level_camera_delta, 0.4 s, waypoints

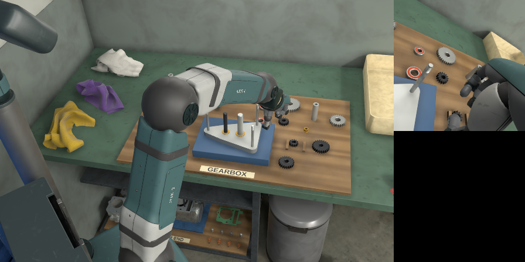R 168 821 930, -5 100 4, 67 0 74, 19, tips 16 23 106, 17 71 108, 6 43 74. Base. Camera 930, -5 67 74, 100 7 0

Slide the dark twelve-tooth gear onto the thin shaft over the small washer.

R510509497499500498501t500500500i500500500m500500499 B500500500
